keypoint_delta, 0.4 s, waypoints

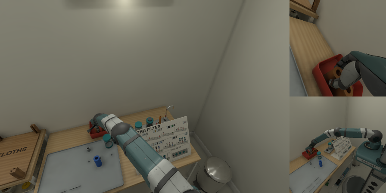R -390 857 659, -1 100 2, -66 -3 75, 33, tips 14 21 125, 21 69 126, 4 69 126. Base. Camera 940, 0 62 78, 100 0 0

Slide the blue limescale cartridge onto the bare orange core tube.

R501460494512501488490500513t501494500i500510500m500510500 B500500500
